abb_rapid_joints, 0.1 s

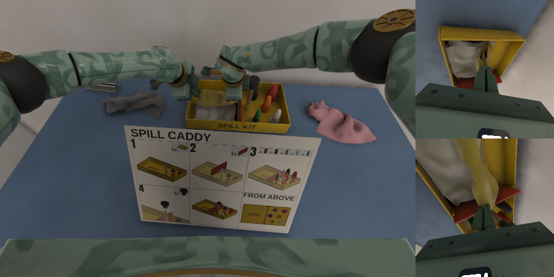R joints 95 7 -123 67 -124 70 -33, 604 -100 116, 39 -19 -90, 91 -6 41, 2. L joints 84 18 -104 68 94 -45 -33, 611 38 116, 37 -38 -85, 90 -7 43, 3. Torso joints 421. Base. Head 0 57. Camera 110 0 594, 54 0 -84, 0 -100 0
T_ROB_R: MoveAbsJ [94.7,6.9,-123.3,66.9,-123.6,69.9,-32.7], vmax, fine, tool0;
T_ROB_R: g_MoveTo 2.4;
T_ROB_L: MoveAbsJ [83.6,18.0,-104.2,68.0,93.9,-45.1,-32.7], vmax, fine, tool0;
T_ROB_L: g_MoveTo 2.5;
Set_torso [420.7];
Set_base [0.0,0.0,0.0];
Set_head [-0.1,57.2];

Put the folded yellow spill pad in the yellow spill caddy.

T_ROB_R: MoveAbsJ [93.6,6.7,-123.4,67.4,-122.6,70.8,-32.9], vmax, fine, tool0;
T_ROB_R: g_MoveTo 4.9;
T_ROB_L: MoveAbsJ [82.9,18.2,-104.9,68.8,95.6,-45.6,-32.4], vmax, fine, tool0;
T_ROB_L: g_MoveTo 4.5;
